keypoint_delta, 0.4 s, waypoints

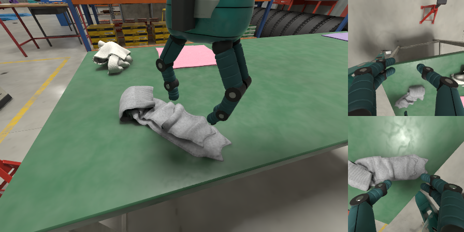R 31 127 171, 0 100 -1, 79 -1 -62, 61, tips 0 -40 146, 12 38 146, -12 39 146. L -354 36 171, 0 100 0, -2 0 100, 45, tips 0 32 145, 12 -30 146, -12 -31 146. Base. Head -3 43. Camera 1036, 0 68 73, 100 0 0

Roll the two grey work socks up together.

R534540484487496512502503504t500496500i500505501m500504501 L500500500500500505500500496t500501500i500500500m500500500 B500500500
